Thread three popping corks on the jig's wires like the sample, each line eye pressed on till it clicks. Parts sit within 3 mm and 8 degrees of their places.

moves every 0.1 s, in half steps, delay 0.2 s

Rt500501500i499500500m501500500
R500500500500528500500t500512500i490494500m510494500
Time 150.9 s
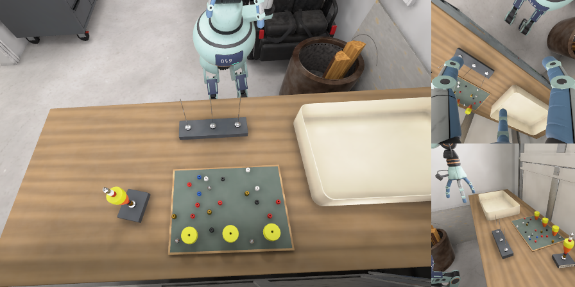C562 R514587400500600501599500516142t500418647i571541647m429541647e511525486

R500500500500570500500
R500500500500596500500t500511500i491495500m509495500
R500500500500602500500t500507499i491495499m509495499
R500500500500604500500t500506500i491495500m509495500
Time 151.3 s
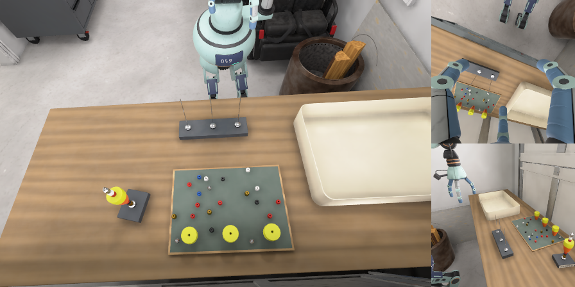C562 R514587400500600501596501472124t500430647i561535647m439535647e511525486

R500500500500606500500t500505500i491495500m509495500
R500500500500606500500t500506500i490494500m510494500
R500500500500604500500t500507500i490494500m510494500
R500500500500604500500t500508500i490494500m510494500
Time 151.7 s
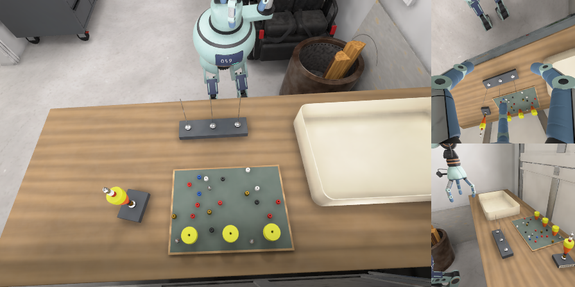C562 R514587400499600501557501418107t500436647i552530647m448530647e511525486

R500500500500606500500t500508500i490494500m510494500
R500500500500606500500t500508500i490494500m510494500
R500500500500606500500t500508500i490494500m510494500
R500500500500604500500t500508500i489494500m511494500
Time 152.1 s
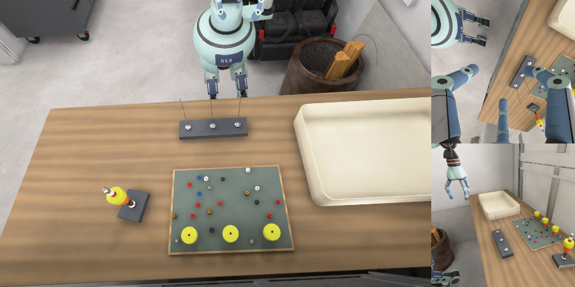C562 R514587400499600501472501404079t500447647i539522647m461522647e511525486

R500500500500604500500t500511500i489494500m511494500
R500500500500576500500t500512500i489494500m511494500
R500500500500536500500t500512500i495497500m505497500
Rt500512500i496498500m504498500
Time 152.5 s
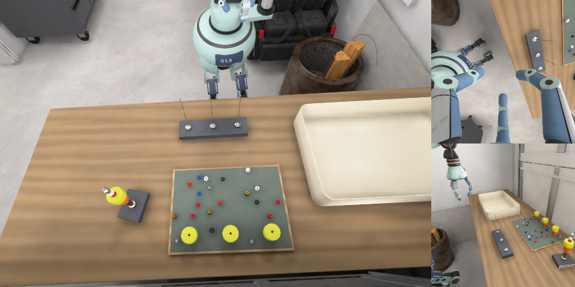C562 R514587400500600501417500445053t500459647i527515647m473515647e511525486

Rt500507499i498499499m502499499
Rt500501499i495497498m505497498
Rt500505500i499499500m501499500
Rt500503499i497498499m503498499 B504497497
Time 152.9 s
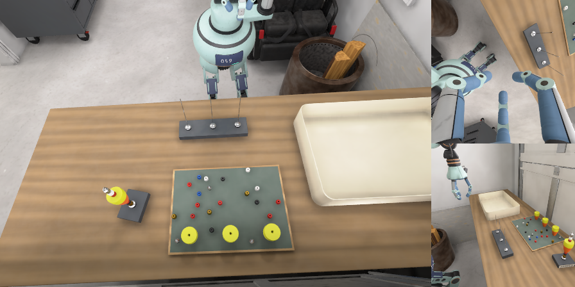C562 R514587400500600501414500448039t500469646i522513646m478513646e511525486

Rt500503500i499499500m501499500 B513490491
Rt500503500i501501500m499501500 B524482483
Rt500501500i499499500m501500500 B532475477
B536472475
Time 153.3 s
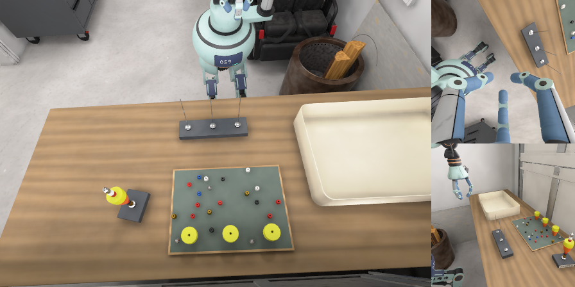C562 R510586397499600501414500450034t500472646i520512646m480512646e510525484

Rt500501501i501501501m499501501 B535472476
Rt500501501m498501501 B529477479
B518485486
B507495495
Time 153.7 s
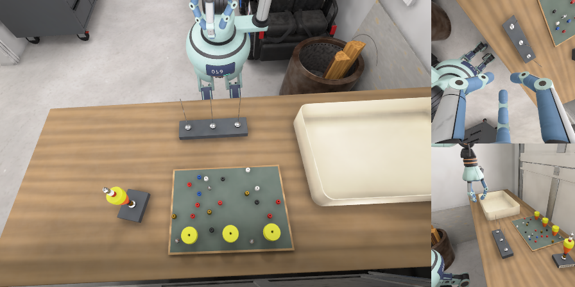C562 R492587378500600502410501457034t500474647i521512647m479513647e499525464

Ri501500500
hold
hold
hold
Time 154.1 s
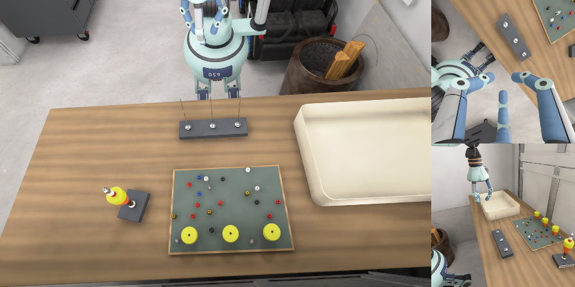C562 R491586377500600501410500457035t500474647i522513647m478513647e497525462

hold
hold
R509520475498502500500
R519540447498504500500
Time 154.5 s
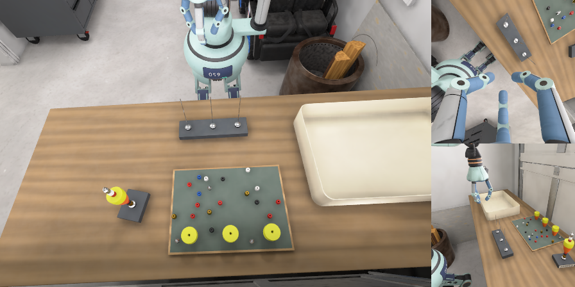C562 R491587377500600501410500457035t500474647i522513647m478513647e497525462

R525554429498504500500
R526558425496506501500
R528560422494506501500
R530558422494506499500
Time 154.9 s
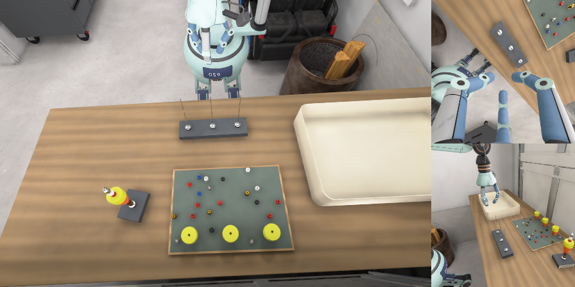C562 R495597363499600500408499461035t500474647i522513647m478513647e497528450

R529562420496506499500
R529562420496506499500
R528560422494506499500
R528560424494504501500
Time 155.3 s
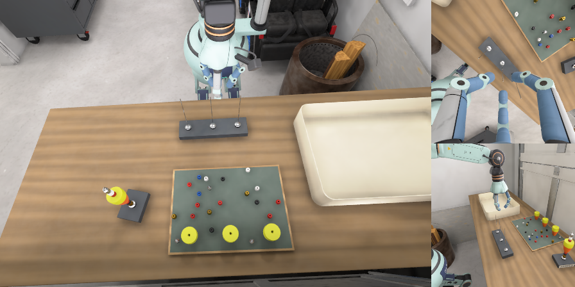C562 R501610346499600497406498465035t500474647i522513647m478513647e498533433

R528560422494504501500
R529560420494506499500
R528560422494506499500
R528560422494506501500
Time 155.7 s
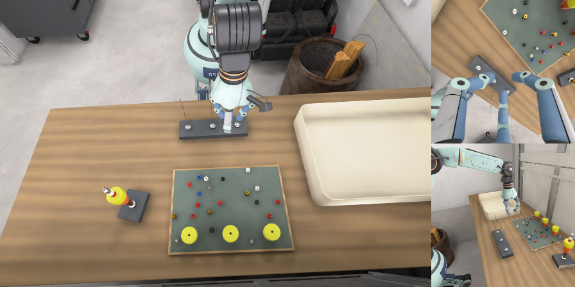C562 R507622331498600495405496468035t500474647i522513647m478513647e500540421

R530562422494506501500
R529562420494506499500
R528560422494506499500
R526562425494506501500
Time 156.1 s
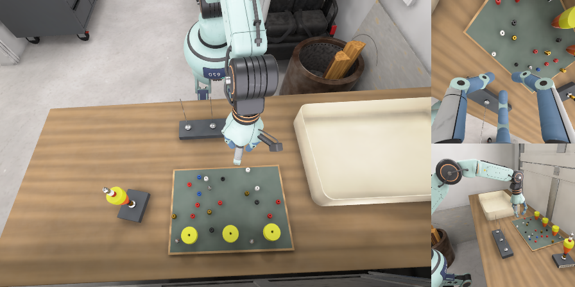C562 R513635314497600492404495472035t500474647i522513647m478513647e504553405

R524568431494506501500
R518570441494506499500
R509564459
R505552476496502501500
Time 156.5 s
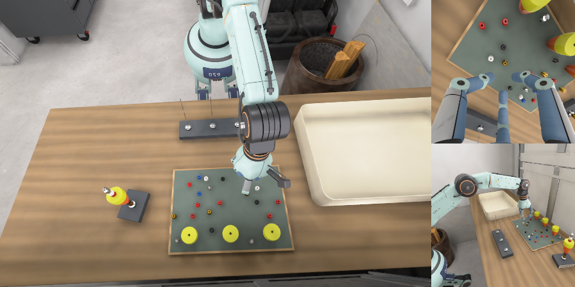C562 R519651297496599488403493478035t500474647i522513647m478513647e508576389

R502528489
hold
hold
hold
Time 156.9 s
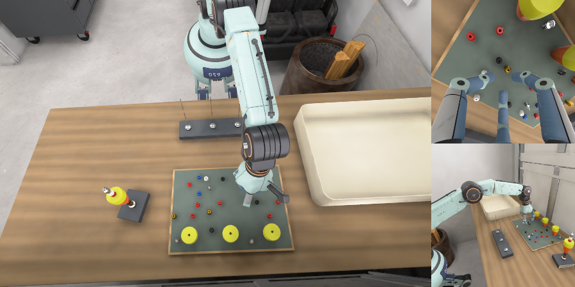C562 R520658293495599487403493478035t500474647i522513647m478513647e509581386

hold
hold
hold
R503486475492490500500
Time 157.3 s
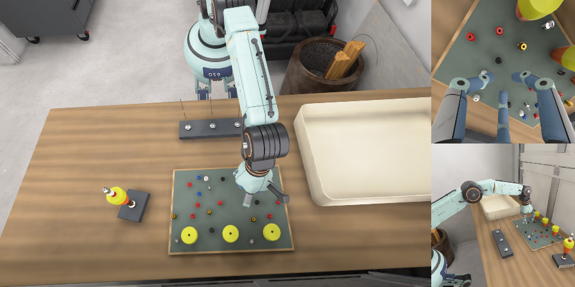C562 R520658293496599487403493478035t500474647i522513647m478513647e509581386

R508474451484478502500
R508480451480472502500
R506494462478472501500
R502504473476472501500
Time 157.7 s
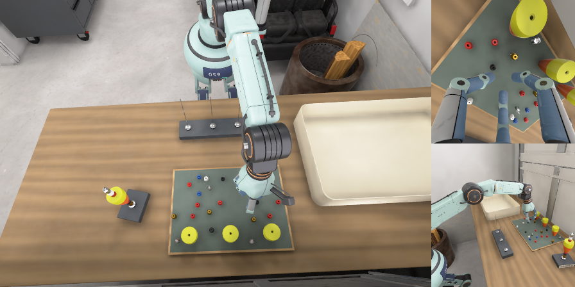C562 R521655287497598479405490469035t500474647i522513647m478513647e509583385

R502512479476470503500
R500516484476470503500
R499518488478474501500
R500512492486484501500
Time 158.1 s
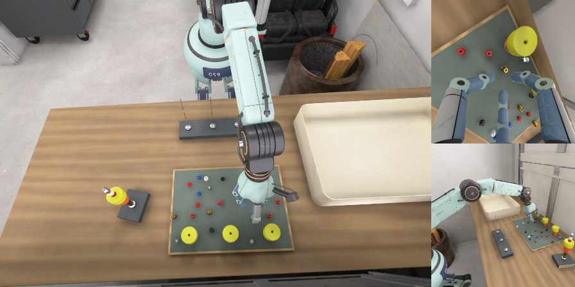C562 R521657280503592461416481449035t500474647i522513647m478513647e507577388

R502504498494494501500
R502502500
R500500500
hold
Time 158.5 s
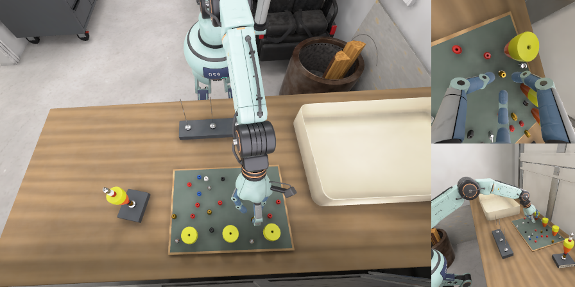C562 R522658279505589455420477445035t500474647i522513647m478513647e507575389

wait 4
R502500500
hold
hold
hold
R503502493t500506500i495497500m505497500
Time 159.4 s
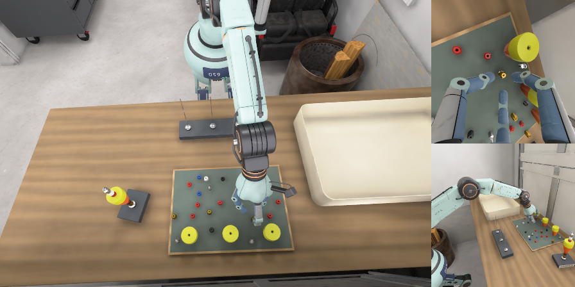C562 R522658279505589455420477445035t500474647i522513647m478513647e507575389

R507506484
R506518480t500506500
R503528479t500506500i495497500m505497500
R502526483500500498500t500501499i499499499m501499499
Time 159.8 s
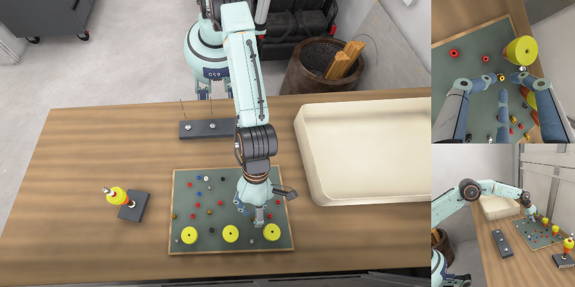C562 R523659277505589455420477445027t500479647i519511647m481511647e507578388

R502518489t500505498i494497497m506497497
R501510496t500502500i497499500m503498500
R500504500t500504499i496498499m504498499
R500498502t500504499i496498499m504497499
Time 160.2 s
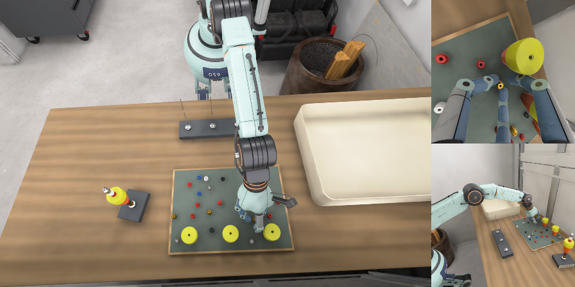C562 R523664274506589455420477445016t500484646i514508645m486509645e508585385

R499490504t500504498i496497498m505496497
R498468517
R495448534
R491436559
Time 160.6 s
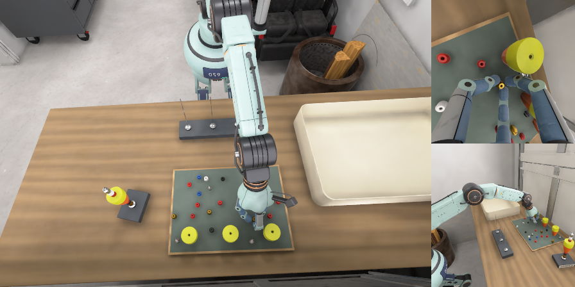C562 R523661275506589455420477445012t500485646i510506644m487509646e507581386

R488434576500498500500m503495498
R486436585
R487440589502498502500
R487442591
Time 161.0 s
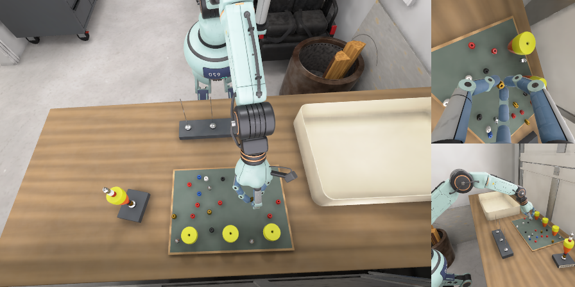C562 R521647291507589454420477444011t500485646i510505644m487509646e505559399

R486444593
R486444593502498500500
R486444593
R486442593
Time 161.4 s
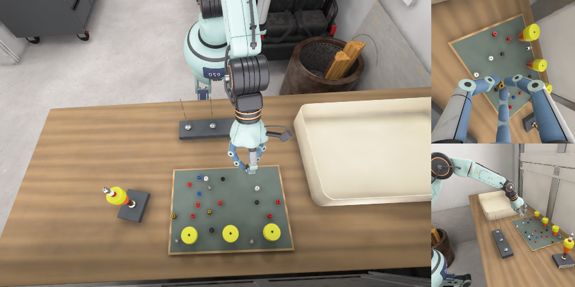C562 R518635311507589454421477443012t500485646i510505644m487509646e502542417

R486442593
R484444596502498500500
R484450596
R486460595
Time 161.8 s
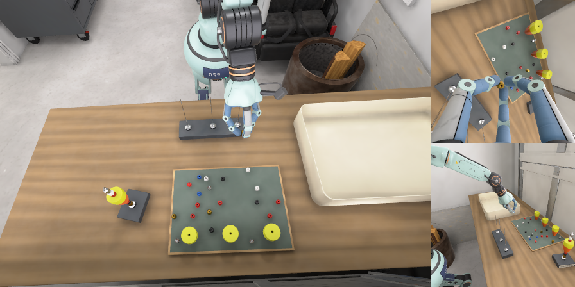C562 R515623332507589454422477442011t500485646i510505644m487509646e499531438

R486470593
R488482576502498502500
R492492555t500504499m502494498
R496498528
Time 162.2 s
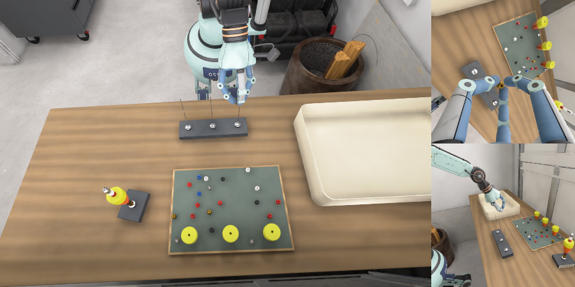C562 R512616351508589455422477442011t500485646i510505644m487509646e496526458

hold
hold
hold
hold
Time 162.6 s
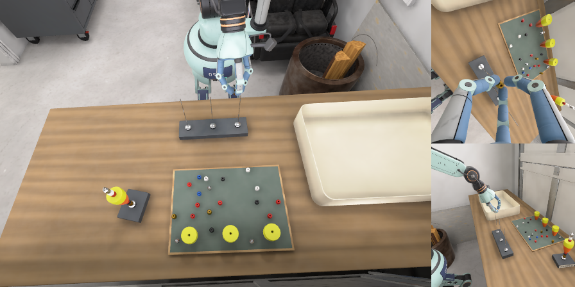C562 R511616355508589455422477441012t500485647i510505644m486507646e496526462

hold
hold
R511502504500500498500
R521504510498500498500
R519504510498500498500
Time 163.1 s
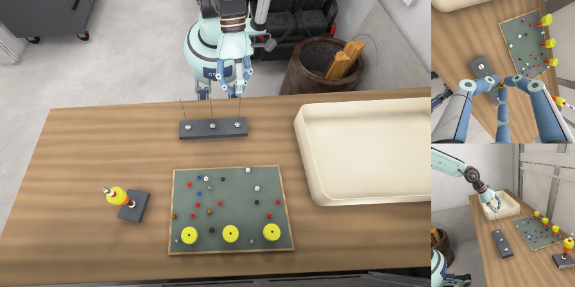C562 R512616355508589455422477441012t500485647i510505644m486507646e496526461

R511502506497500497500m504496498
R506508501
R502514500
R500518500
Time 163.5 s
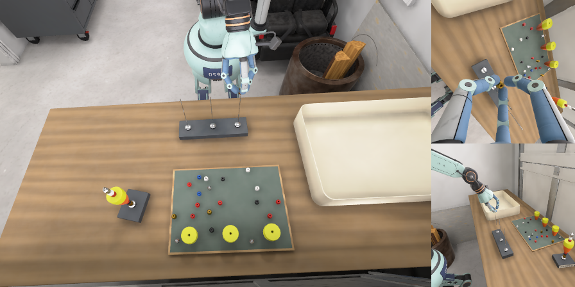C562 R515617356509588454422477442012t500485647i510505644m486508646e495525463

R500522500
R500532500
R500540500
R500540500
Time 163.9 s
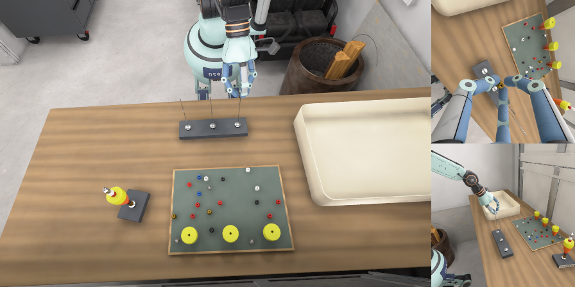C562 R515621356509588454422478442012t500485646i510505644m486508646e496526461

R500532500
R500518500
hold
hold
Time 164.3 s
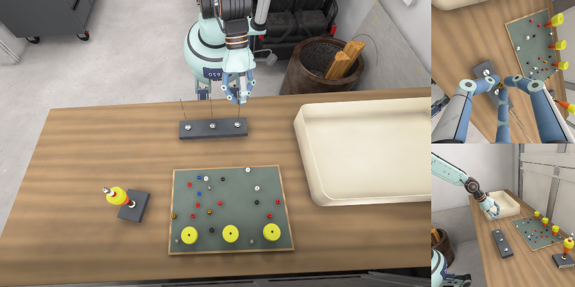C562 R515629356509588454422478442012t500485646i510505644m486508646e496526457

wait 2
R503494479t500503499m503497499
R508490453t500501500m501499500
R514504425504500501500t500499500i501501500m499501500
R517522410507500503500t500488501i510506502m490507501
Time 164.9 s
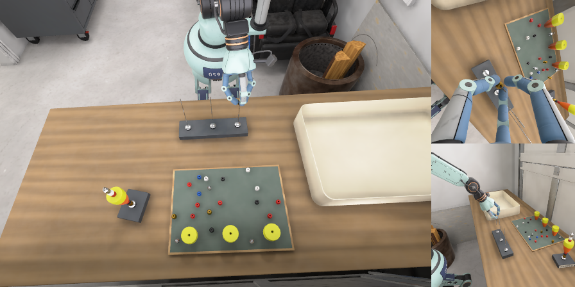C562 R516628353509588453422478442010t500486646i510505644m487507646e497527453

R520534403505500503500i511507502m491506501
R519538402504500501500i510506502
R519540402504500501500
R518542404504500501500i503502501
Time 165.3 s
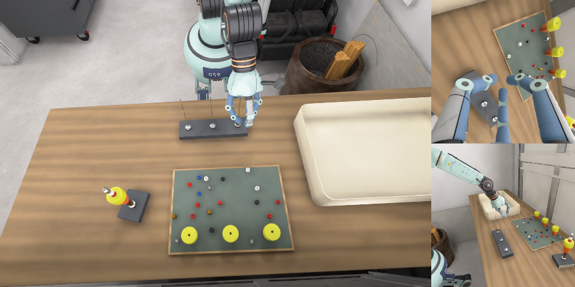C562 R519632337508590457422479441025t500478647i516509645m481511646e500532437

R520540403502500502500
R519540402502500502500m499500500
R520540403504500501500
R518542406504500501500
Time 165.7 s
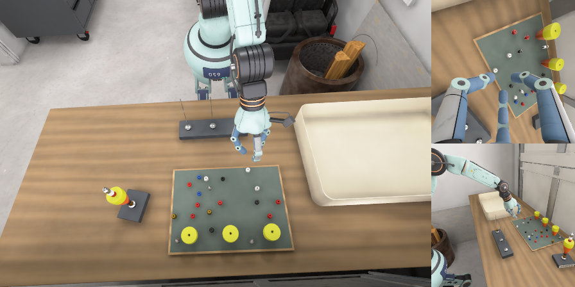C562 R523641315507592461422480440034t500475647i521512647m479512647e504544416

R517550410504500501500
R515556421
R510554443500500500500
R506546464500500500500
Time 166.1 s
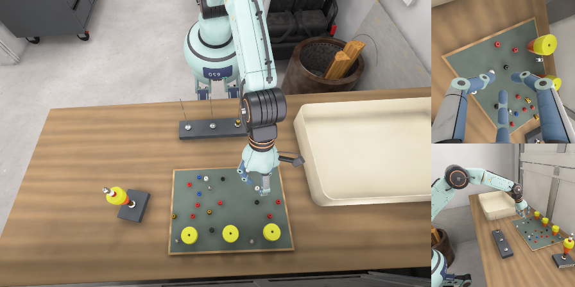C562 R527652293506594466423483439034t500475647i522513647m478512647e509568393

R502526483
hold
hold
hold
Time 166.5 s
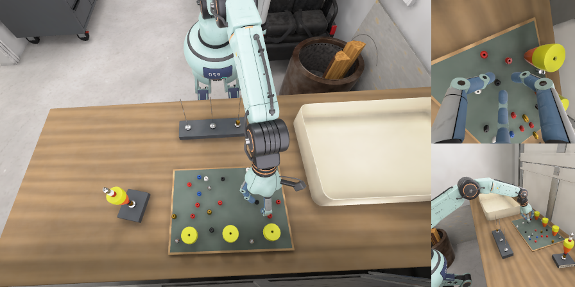C562 R528660286506594466423483439034t500475647i522513647m478512647e510576389

hold
R500502500
hold
hold
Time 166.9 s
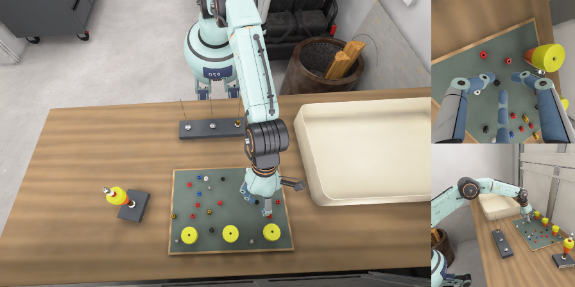C562 R528660286506594466423483439034t500475647i522513647m478512647e510576389

hold
R470486492498504500500
R437472483494508499500
R417464477492508500500
R408462475492508500500
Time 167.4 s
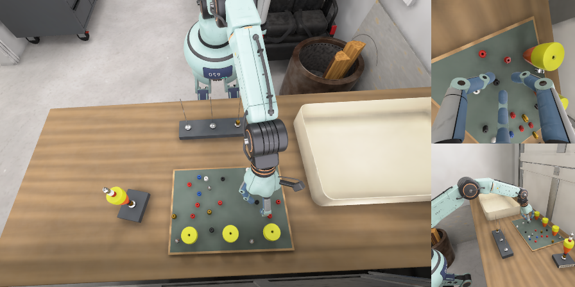C562 R524658285505593465421482441034t500475647i522513647m478512647e507574389

R405464470489512498500
R406476465487514499500
R423508456488512501500
R442540449488512501500
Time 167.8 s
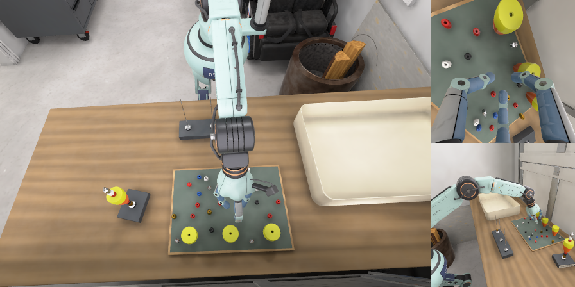C562 R507651280503591459418479447034t500475647i522513647m478512647e500573390

R469554454490510500500
R489546468494506499500
R498526484
R501510494498502500500
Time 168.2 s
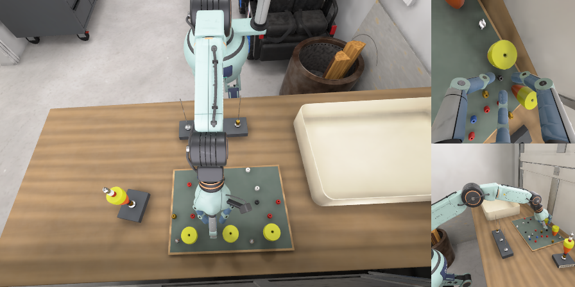C562 R494658269500587451413476457034t500475647i522513647m478512647e495585384

hold
hold
hold
hold
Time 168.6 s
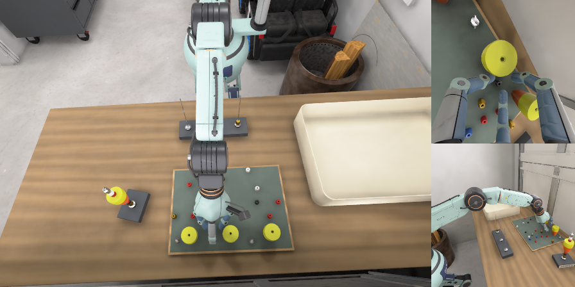C562 R493660267499587450413475458034t500475647i522513647m478512647e495586383

hold
R493506504t500506500i495497500m509495500
R487514505
R490516502t500506500m505498500
R497514495t500506500i495497500m504498500
R500514492t500502499i498499499m502499499
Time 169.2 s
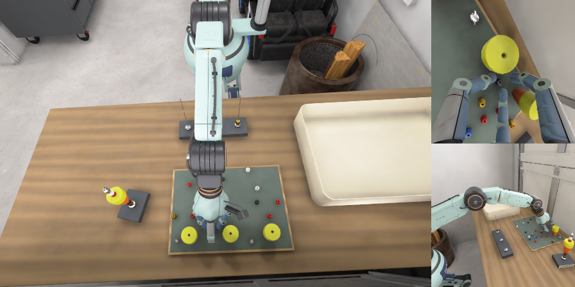C562 R492662268499587450413475458023t500480647i518511647m484509647e495586383

R498514492t500503499i497498499m505497499
R499510496t500501500i499499500m501499500
Rt500503499i497498499m502498499
R500498502
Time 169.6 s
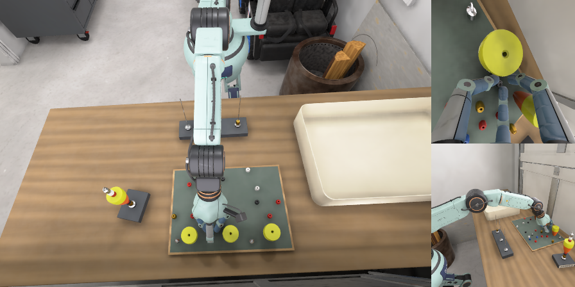C562 R492665267499587450413475458017t500483646i515509646m487508646e494589382

R501490504m502498499
R502472516
R505452534
R510440555500498500500
